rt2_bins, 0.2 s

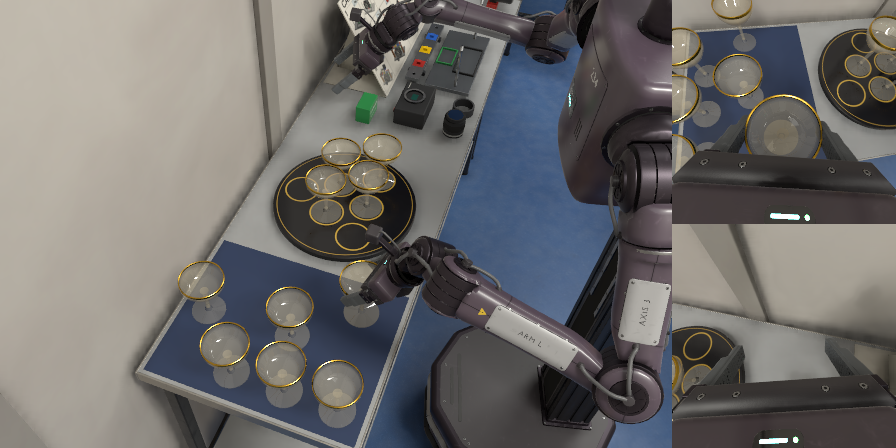R 580 -452 175, 69 5 -72, 7 -100 0, 110. L 468 166 163, 55 -27 -79, -45 -89 -1, 89. Camera 443 878 1178, 7 -64 -76, -99 -11 1

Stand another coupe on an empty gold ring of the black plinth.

0 128 128 128 128 128 128 0 132 100 134 128 128 99 72
